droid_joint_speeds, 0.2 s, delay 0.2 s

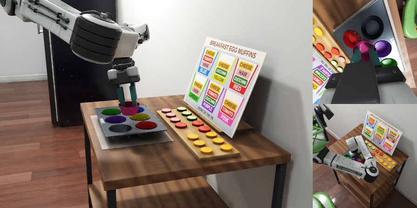R joints 53 77 -105 133 -120 95 -5, 625 33 94, 15 -14 -98, -99 3 -16, 29. Torso joints 518. Base. Camera 699 -1043 442, 1 95 -31, 100 -1 0

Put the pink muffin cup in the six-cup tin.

[0.25, 0.05, -0.19, 0.08, -0.13, -0.15, -0.11, 0.66, 0.000, 0.000, 0.000, 0.00]
